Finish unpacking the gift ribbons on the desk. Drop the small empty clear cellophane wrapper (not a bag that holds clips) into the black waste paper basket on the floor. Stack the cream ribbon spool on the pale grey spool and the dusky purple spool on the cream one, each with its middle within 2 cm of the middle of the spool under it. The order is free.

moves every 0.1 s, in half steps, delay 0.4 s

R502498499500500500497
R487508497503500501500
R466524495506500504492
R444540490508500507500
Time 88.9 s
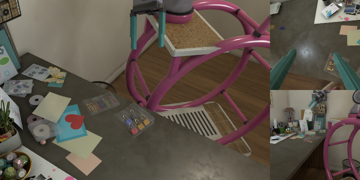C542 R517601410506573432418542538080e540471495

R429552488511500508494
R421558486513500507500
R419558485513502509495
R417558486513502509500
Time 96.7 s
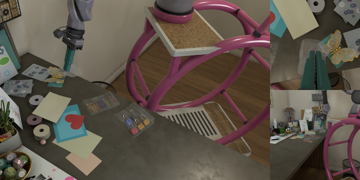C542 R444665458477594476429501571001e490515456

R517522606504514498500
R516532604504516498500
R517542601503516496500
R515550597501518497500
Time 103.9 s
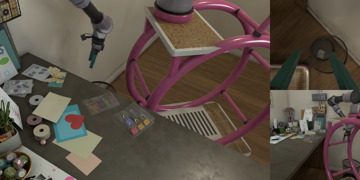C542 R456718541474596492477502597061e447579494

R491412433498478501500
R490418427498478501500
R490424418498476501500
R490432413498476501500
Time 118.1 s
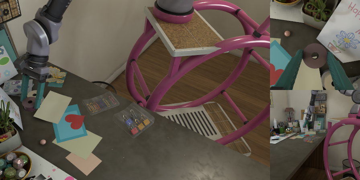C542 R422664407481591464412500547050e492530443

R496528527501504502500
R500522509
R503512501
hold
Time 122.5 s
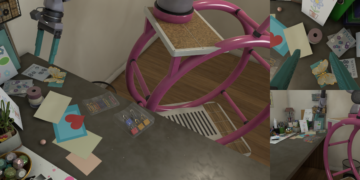C542 R427643442477591467417500556062e495504464

done
